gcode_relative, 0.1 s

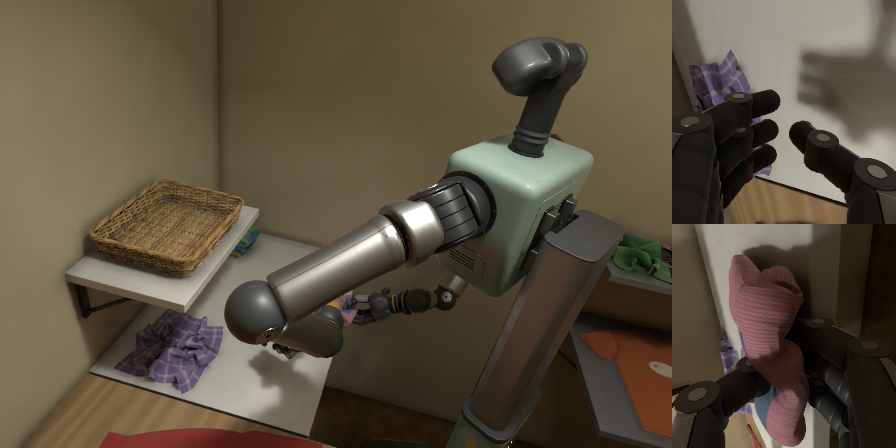R 407 -3 827, 74 48 -47, -40 -26 -88, 2, tips 0 -7 143, 23 5 144, 0 12 147, -23 6 145. L 382 321 916, 64 10 -77, -76 -11 -64, 7, tips 0 13 145, 23 -12 147, 0 -12 147, -23 -12 147. Base. Camera -250 872 1833, 56 -64 -53, -69 -71 13

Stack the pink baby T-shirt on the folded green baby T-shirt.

T1 G91 G1 X4.2 Y3.3 Z5.1 A-0.3 B0.3 C-0.3 S0.0
T2 G91 G1 X0.0 Y0.0 Z0.0 A0.0 B0.0 C0.0 S7.4
